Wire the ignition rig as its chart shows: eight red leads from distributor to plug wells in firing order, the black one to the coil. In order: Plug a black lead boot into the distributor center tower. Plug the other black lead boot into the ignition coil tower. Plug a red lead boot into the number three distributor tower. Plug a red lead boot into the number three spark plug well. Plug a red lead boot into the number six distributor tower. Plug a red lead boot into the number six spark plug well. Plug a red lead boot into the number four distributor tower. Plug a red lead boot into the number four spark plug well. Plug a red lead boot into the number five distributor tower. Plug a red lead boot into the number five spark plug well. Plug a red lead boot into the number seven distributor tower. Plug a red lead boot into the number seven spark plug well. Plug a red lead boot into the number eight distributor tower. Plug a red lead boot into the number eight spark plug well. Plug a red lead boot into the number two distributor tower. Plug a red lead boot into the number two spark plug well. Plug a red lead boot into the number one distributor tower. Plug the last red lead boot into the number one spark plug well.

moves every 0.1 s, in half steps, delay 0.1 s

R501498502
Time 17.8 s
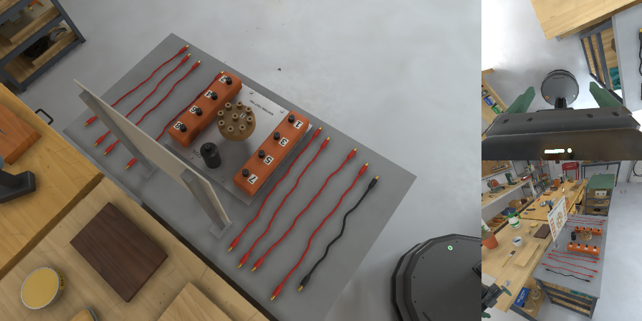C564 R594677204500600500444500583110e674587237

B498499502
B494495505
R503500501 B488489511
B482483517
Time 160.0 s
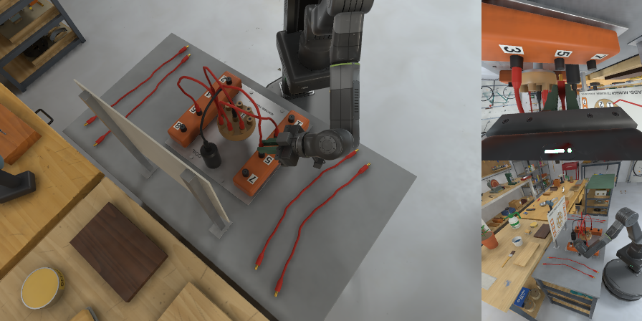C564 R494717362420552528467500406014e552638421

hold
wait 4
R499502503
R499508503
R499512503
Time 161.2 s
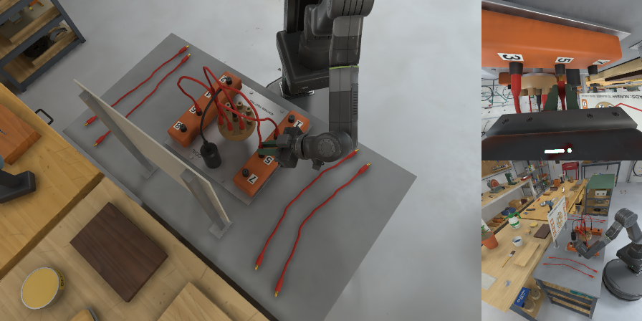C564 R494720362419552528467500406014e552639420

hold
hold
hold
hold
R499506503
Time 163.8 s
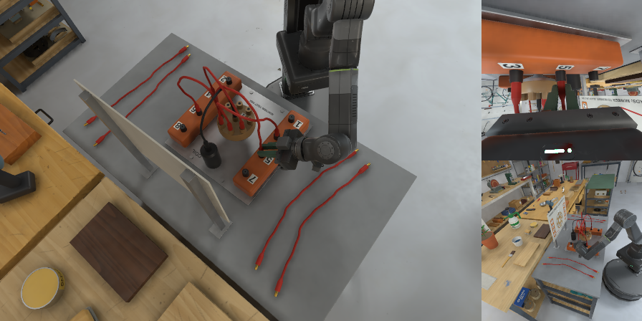C564 R494723362420552528467500406014e552640419

hold
hold
R501498502500500500515
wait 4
R509494499
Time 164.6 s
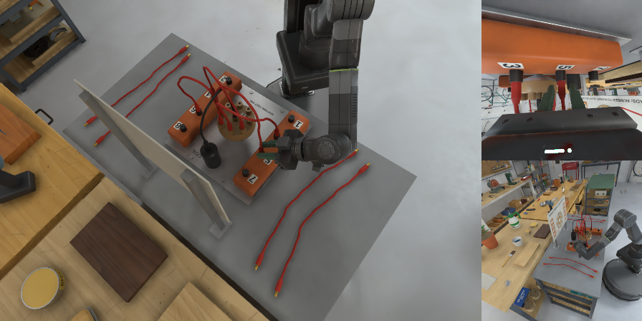C564 R494723362420552528467500406029e552640419

R519488496
R534484494497504499500
R548482492494512499500
R559484494488524496500
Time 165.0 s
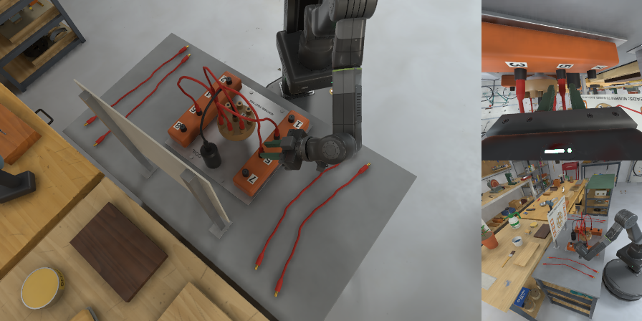C564 R498721361420553529466499406029e554640419

R566490501481536494500
R571494508477548494500
R569498513476556492500
R569500516474558491500
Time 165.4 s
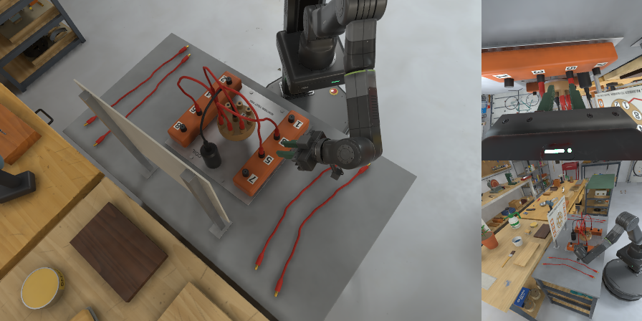C564 R514719361433561543439488422029e560642417

R567502517474560491500
R567502517476562490500
R568502514479562490500
R567502513482562491500
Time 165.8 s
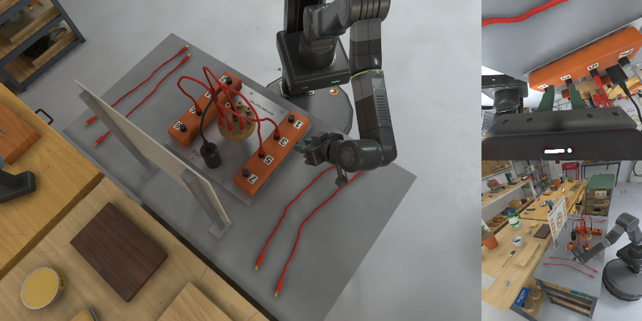C564 R528719364460574554411482458029e560642417

R567502513483562490500
R566502511485564488500
R564500509488564489500
R563500508490566490500
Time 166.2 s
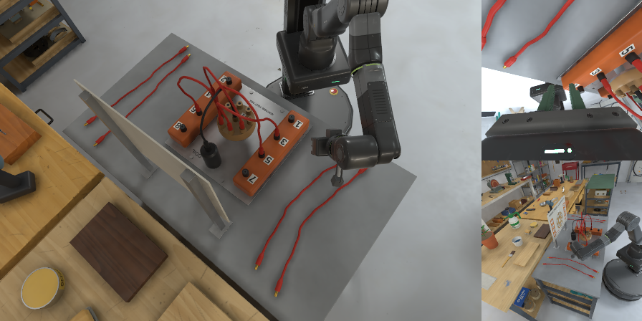C564 R541720366487582556401486498029e559640419

R565500507493566490500
R564500505495566489500
R562504502497564488500
R556510501499564488500
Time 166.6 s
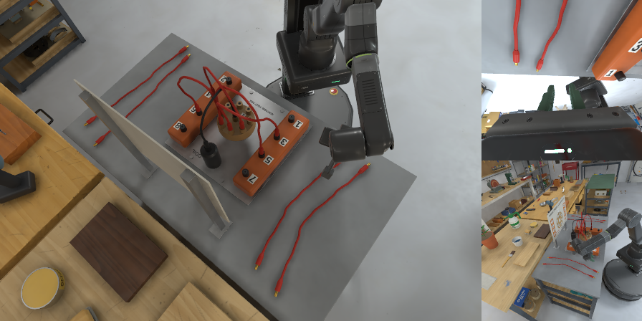C564 R555720367519584550411493545029e556637423

R550518500501560487500
R539534500504550485500
R526548499507536486500
R514548500507520488500
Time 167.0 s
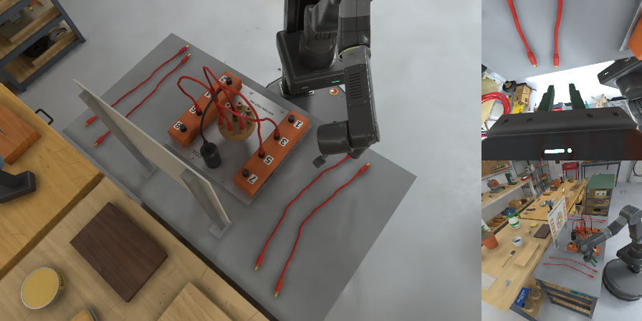C564 R567726366548579537439499580029e553635425

R506536501505508489500
R501518502
hold
hold
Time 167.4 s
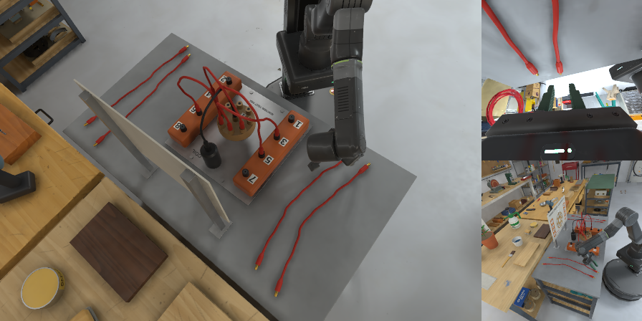C564 R568733366555575537444500583029e552637422

hold
hold
R504518502502500496500
R505536504505500494500
R504548502505500494500
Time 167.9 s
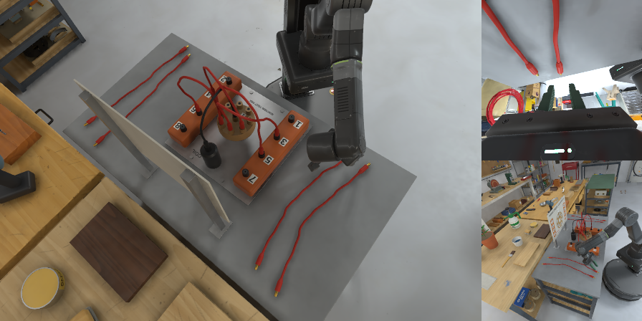C564 R568734366556574537444501583029e552638421

R503548501504500495500
R501536502502500496500
R501522502501500497472
hold
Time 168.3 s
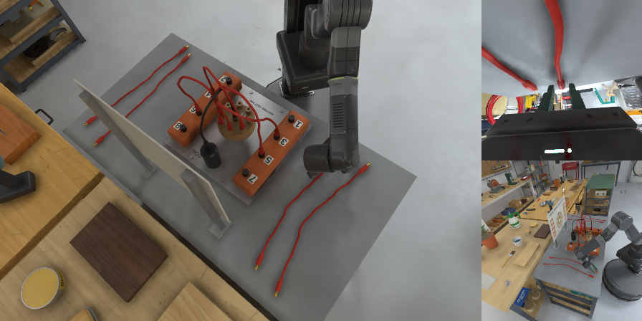C564 R569744366558571540444500583029e551644415

R499502503
hold
hold
R501490502
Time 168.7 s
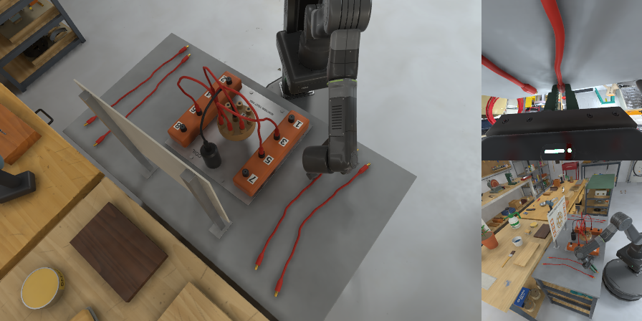C564 R569745366559570540444500583013e551644414

R501482502
R501470502
R499464503
R499474503
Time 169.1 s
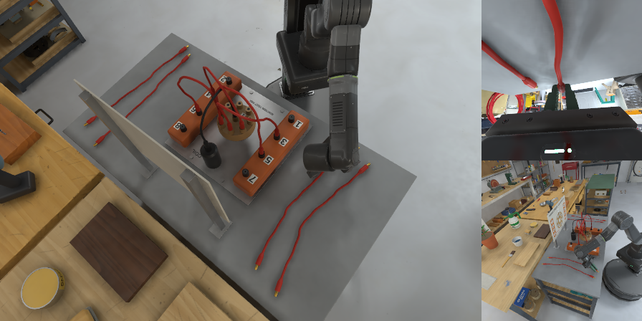C564 R569740366559571539444500583013e551642417

hold
R500498500
hold
R501498502
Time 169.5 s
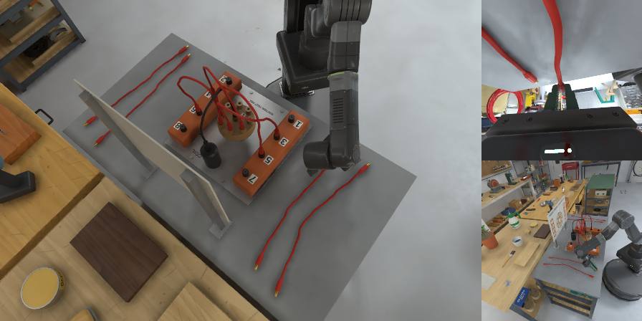C564 R569738366559571540444500583013e551642417

hold
hold
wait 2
R495486511497500507500
R486470522495502513500
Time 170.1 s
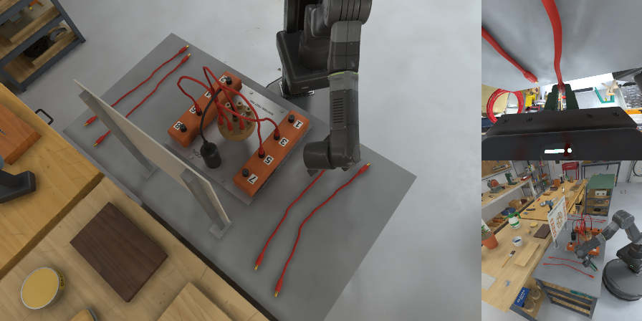C564 R569738366559571540444500583013e551640418

R473446538491504523500
R460430551490504531500
R448422562486506536500
R436424570484506540500
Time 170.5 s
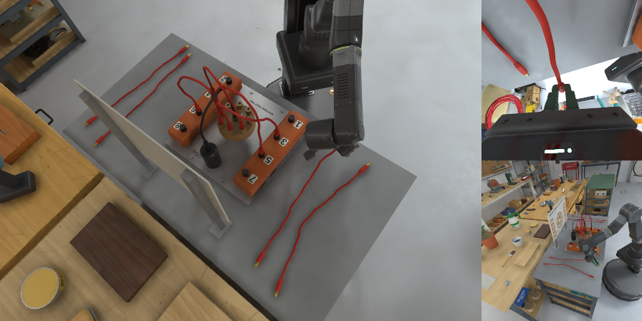C564 R562726375545583532447496585013e552627437

R424430573485506542500
R416438572484508545500
R406448571484508545500
R397454570483508546500
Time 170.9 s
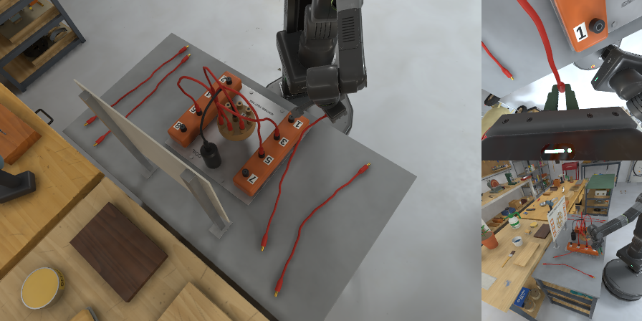C564 R545712390519596519454491589013e553616464

R387462562481508547500
R382470554479508548500
R374478542479508548500
R369482531479508551500
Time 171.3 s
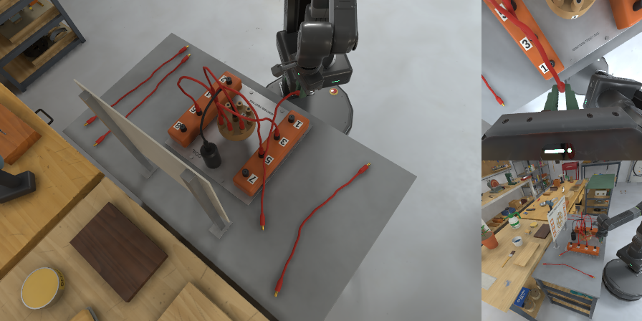C564 R523705401491599506462491592013e553614480

R365488515477508552500
R364494503477506552500
R363502491478504549500
R371508484478504546500
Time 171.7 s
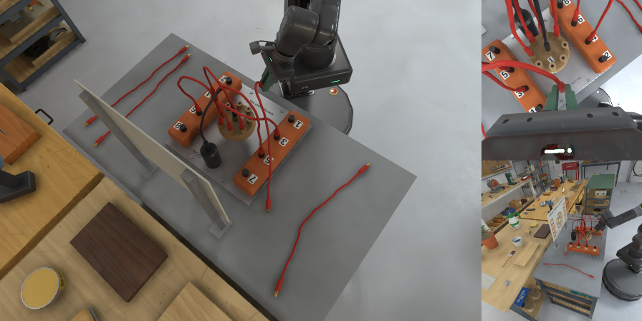C564 R495703405457590492470494595013e553613487

R394518483481504537500
R424524484485500527500
R457524490490500517500
R482520495496500508500
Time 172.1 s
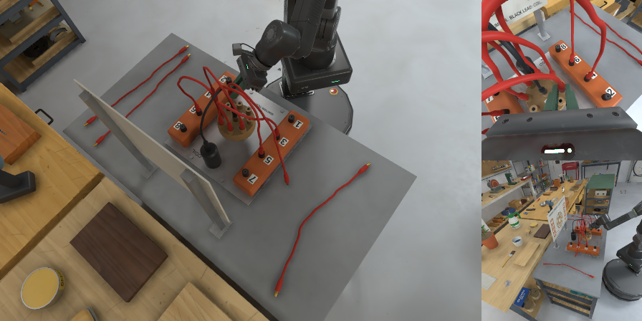C564 R471707402433572482473500596013e548614477

hold
R500504500
hold
hold
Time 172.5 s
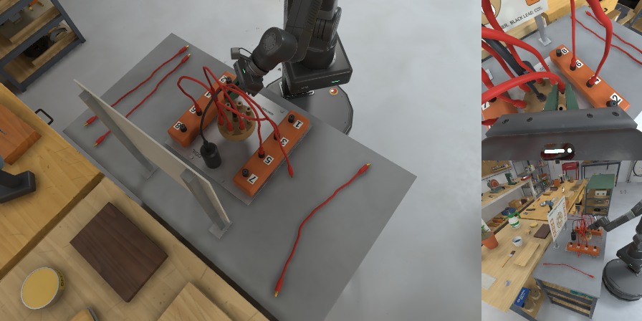C564 R469709401432571481473500596013e547614476

hold
hold
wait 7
R501504502
R501510502
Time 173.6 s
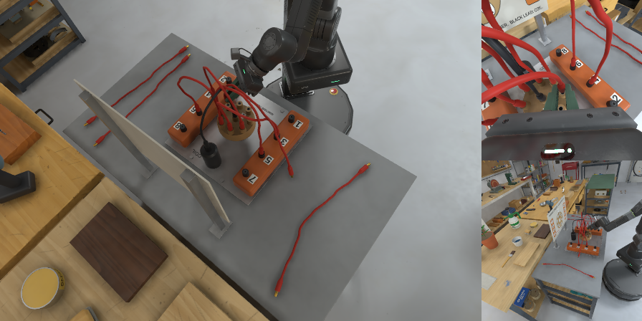C564 R469709401432571481473500596013e547614475

R500514500
R500514500
R501512502
R501512502
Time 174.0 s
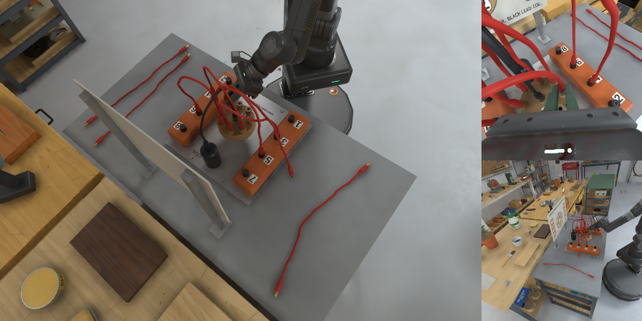C564 R469712401432571481473500596013e546615474

hold
hold
hold
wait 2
R501510502
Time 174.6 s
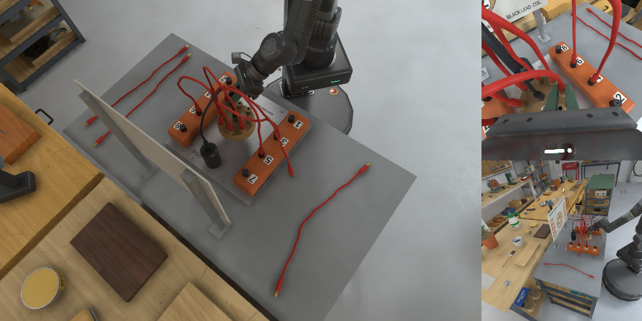C564 R469713401432570481473500596013e546615473

R501516502
R499518503
R499520503
R499520503
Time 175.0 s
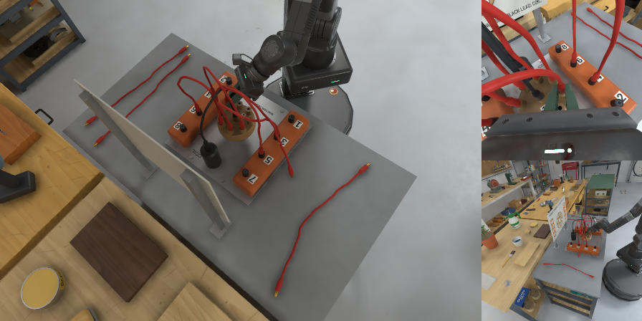C564 R470715401431570480473500596013e545615471

hold
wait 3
R499504503
R499498503
R501496502
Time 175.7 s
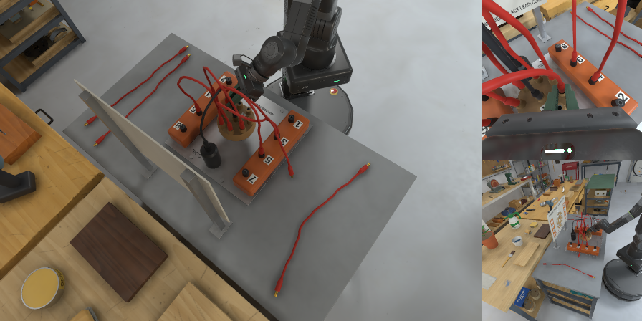C564 R469715401432570480473500596013e545615472

hold
hold
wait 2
R501498502
hold
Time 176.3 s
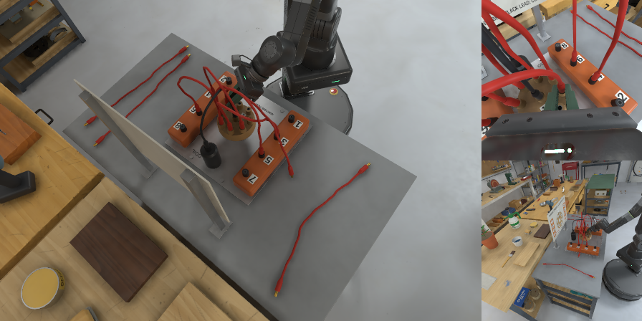C564 R469715401432571481473500596013e545615472

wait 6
R501498502500500500515
hold
hold
hold
R503498501
